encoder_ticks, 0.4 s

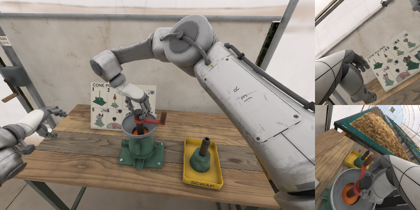R joints 114 14 -121 50 -53 105 -23, 632 0 1153, 1 0 -100, -42 -91 -1, 34, tips 15 26 134, 26 76 135, 7 76 135, -11 73 132. L joints 11 57 -13 128 24 -46 38, 637 335 1121, 54 -15 -83, -80 21 -56, 69, tips 12 -8 134, 25 -94 135, 6 -94 135, -11 -94 131. Torso joints 823. Base. Head -9 36. Camera 145 -8 1538, 80 -13 -58, -15 -99 0
3341,2205,673,2612,1446,3244,1786,34,15,26,134,26,76,135,7,76,135,-11,73,132,2172,2693,1895,3499,2325,1520,2486,69,12,-8,134,25,-94,135,6,-94,135,-11,-94,131,823,0,0,2048,1949,2452

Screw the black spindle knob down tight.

3238,2230,711,2475,1671,3312,2256,18,17,58,124,24,61,131,7,68,133,-11,73,132,2170,2694,1897,3501,2325,1521,2486,69,11,-8,134,25,-94,135,6,-94,135,-11,-94,131,823,0,0,2048,1949,2452
